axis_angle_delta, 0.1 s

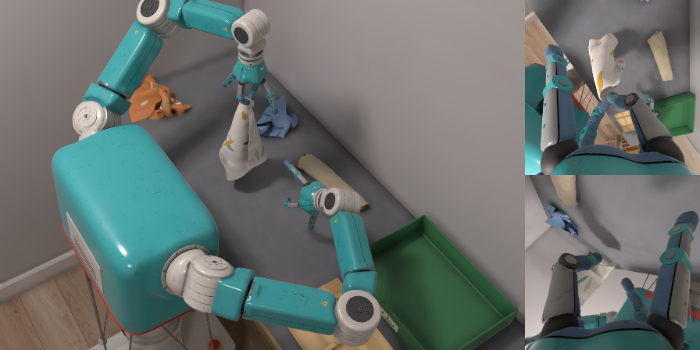R 432 -92 132, -1 77 -64, -100 -1 0, 43, tips 0 -29 123, 93 0 111, 0 28 122, -94 0 111. L 406 96 346, 0 0 -100, 94 34 -1, 0, tips 0 -1 121, 83 0 119, 0 -14 122, -75 0 122. Base. Camera -270 -937 1484, 37 53 -76, 83 -55 2

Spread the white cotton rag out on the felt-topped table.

right position: 0.0 0.7 0.2; rotation: 0.99 0.11 -0.01 3.1; gripper: 4.5; thumb: 0.0 0.0 0.0; index: 0.2 0.0 -0.2; middle: 0.0 0.1 0.0; ring: -0.3 0.0 -0.3
left position: 0.0 0.0 0.0; rotation: 0.00 0.01 1.00 6.5; thumb: 0.0 -1.3 -1.0; index: 0.2 0.0 -0.2; middle: 0.0 2.2 -1.3; ring: 0.0 0.0 0.0
base: 0.0 0.0 0.0
